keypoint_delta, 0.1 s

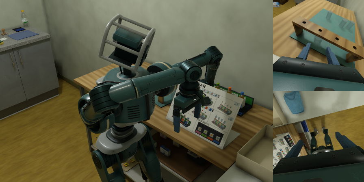R 164 627 843, 0 100 0, -73 0 -69, 110. L 288 978 1683, -69 53 49, 58 -1 82, 52. Base. Camera 1073, -2 50 87, 100 4 0

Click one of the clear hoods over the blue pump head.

R500500500 L500500500
